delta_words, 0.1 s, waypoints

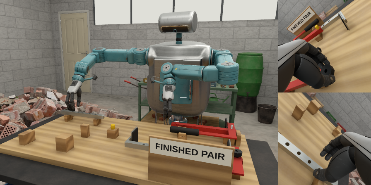R -350 326 1137, 0 100 0, -34 0 -94, 36, tips 15 22 124, 21 72 125, 4 73 125. L 132 322 994, -1 100 0, 4 0 100, 25, tips 15 -26 124, 21 -65 125, 4 -67 125. Base. Camera 1222, 0 22 98, 100 0 0

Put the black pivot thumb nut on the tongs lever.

R right 0 tipaway 0 open 1t500500500i500500500m500500500 L right 56 up 9 near 23 ccw 14 tipright 1 close 15t500486496i499509497m500507498 B500500500
